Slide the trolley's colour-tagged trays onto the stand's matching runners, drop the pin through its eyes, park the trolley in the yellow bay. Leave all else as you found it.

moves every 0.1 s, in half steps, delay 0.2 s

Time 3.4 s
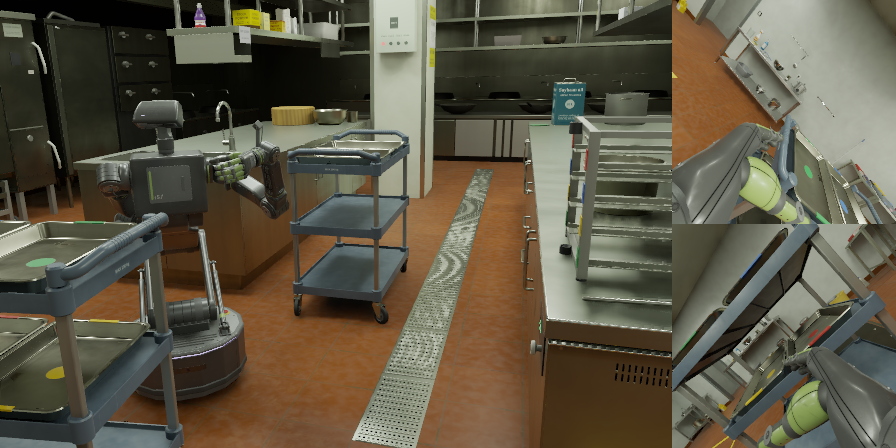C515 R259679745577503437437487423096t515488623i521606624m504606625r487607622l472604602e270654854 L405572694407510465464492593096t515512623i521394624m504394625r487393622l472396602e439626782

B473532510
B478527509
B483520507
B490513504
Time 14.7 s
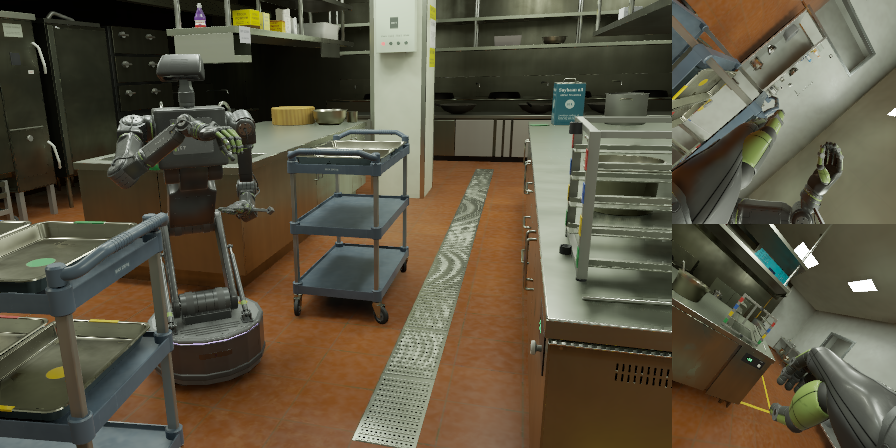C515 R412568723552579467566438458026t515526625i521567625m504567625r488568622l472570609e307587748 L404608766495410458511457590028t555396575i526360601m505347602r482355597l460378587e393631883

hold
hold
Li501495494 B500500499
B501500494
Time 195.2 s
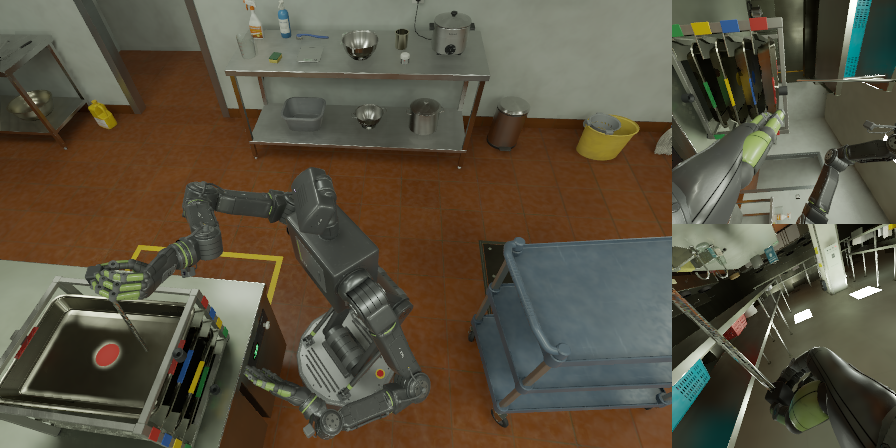C551 R373656349413454485517500401023t515527624i521565626m505566625r488559620l473562609e385703445 L442765346482449584596474505028t555396575i527357597m505349605r482355597l460376584e539808341

hold
R501496510 L501496508
R501496512 L503494510
hold
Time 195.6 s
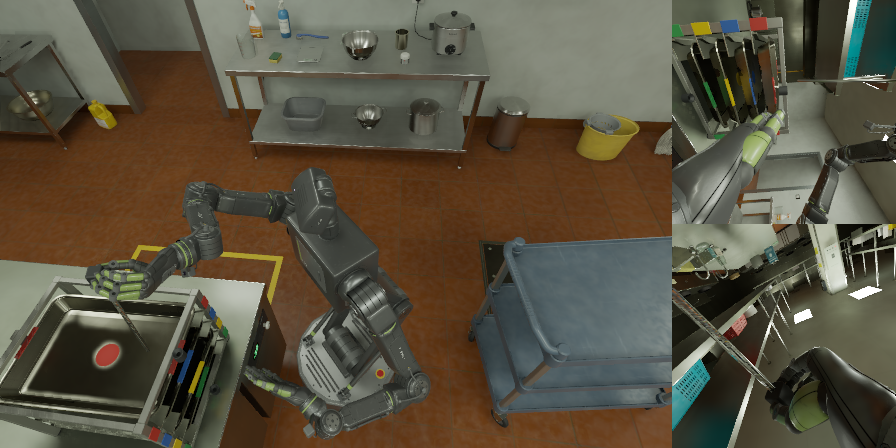C551 R373656349413454485517501401023t515527624i521565626m505566625r488559620l473562609e385703445 L442765346482449584596474505028t555396575i527357597m505349605r482355597l460376584e539808341

hold
hold
L497504510502498500500
L491512521504494500500
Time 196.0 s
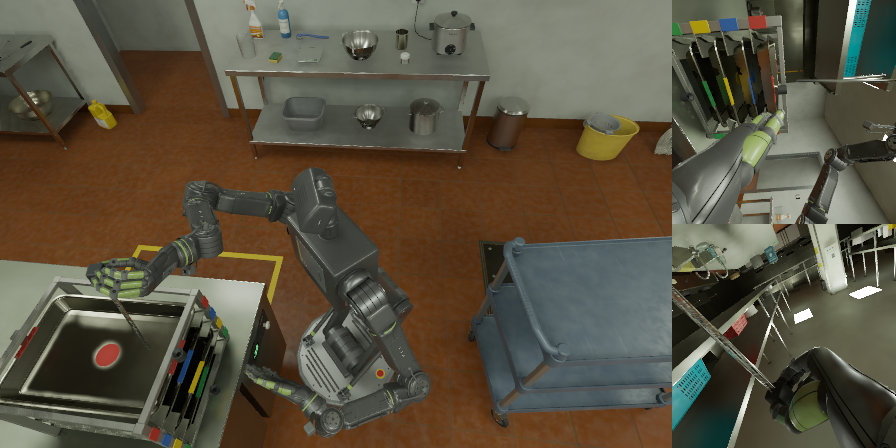C551 R373656350413454485517500401023t515527624i521565626m505566625r488559620l473562609e385703446 L442764347482449584596474505028t555396575i527357597m505349605r482355597l460376584e540808341

L483522538508486501500
R501496506 L475532553514478500500
L470540563518474500500
L468542565518472500500
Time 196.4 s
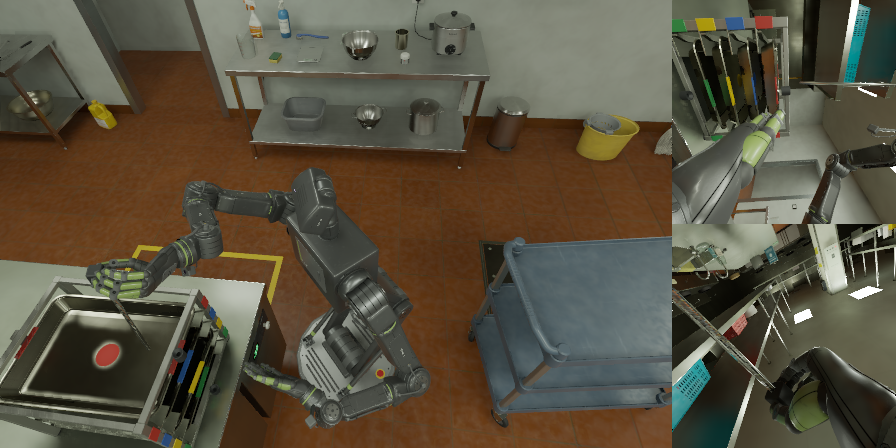C551 R373656350413454485517501401023t515527624i521565626m505566625r488559620l473562609e385703446 L440767350478446581596474509028t555396575i527357597m505349605r482355597l460376584e540811346

L468542565518472500500
L468544565518472500500
L468544565518472500500
L466542566518472500500e488506611
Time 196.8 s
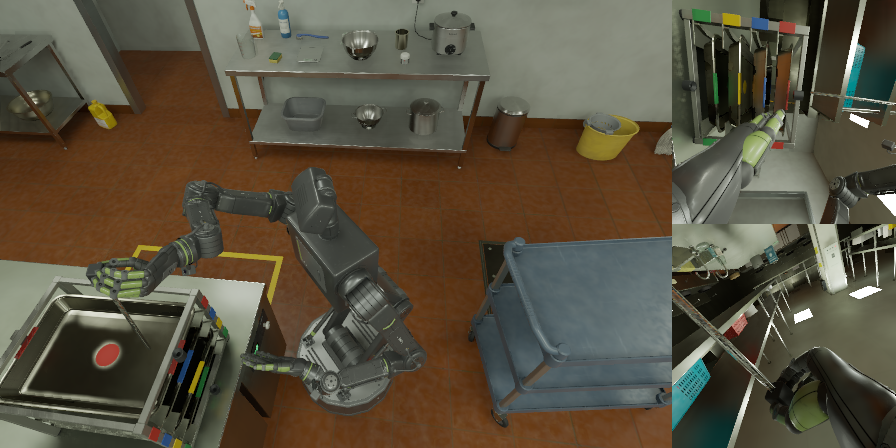C551 R373656350413454485517500401023t515527624i521565626m505566625r488559620l473562609e385703446 L431778365461434564592472527028t555396575i527357597m505349605r482355597l460376584e542818368

L468540563516474498500e490496594
L473536555514478498500e488492583
L479528542510484499500e485494569
L489516525506490501500
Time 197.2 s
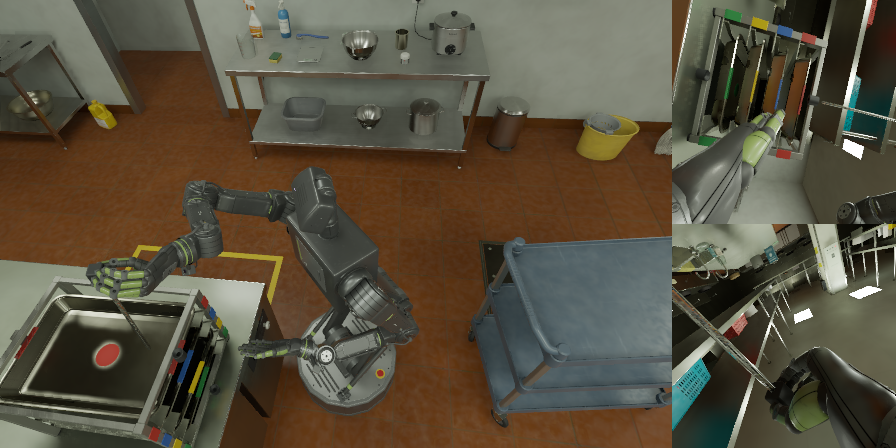C551 R373656350413454485517500401023t515527624i521565626m505566625r488559620l473562609e385703445 L423787378450426546585467541028t555396575i527357597m505349605r482355597l460376584e539820392

L497506512
hold
hold
hold
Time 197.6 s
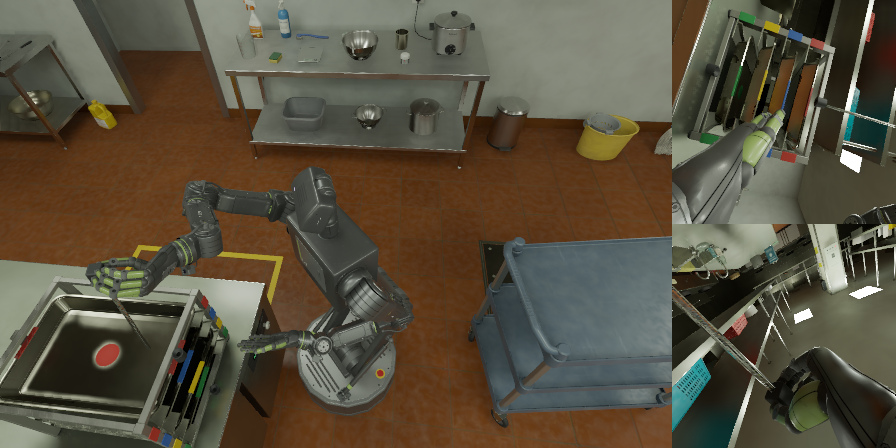C551 R373656350413454485517500401023t515527624i521565626m505566625r488559620l473562609e385703445 L420790383447424539582466545028t555396575i527357597m505349605r482355597l460376584e536819404

hold
hold
hold
L502498500
hold
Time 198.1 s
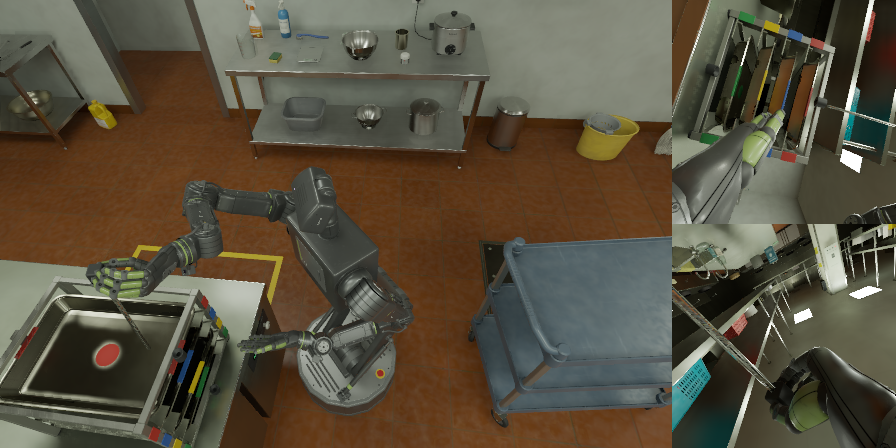C551 R373656350413454485517500401023t515527624i521565626m505566625r488559620l473562609e385703445 L420790382447425539583466545028t555396575i527357597m505349605r482355597l460376584e536819404

L502498500
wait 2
R504496502500500498500 L507492493498502500500
L512486483494508499500
R504498500499500496500 L520474466490516499500
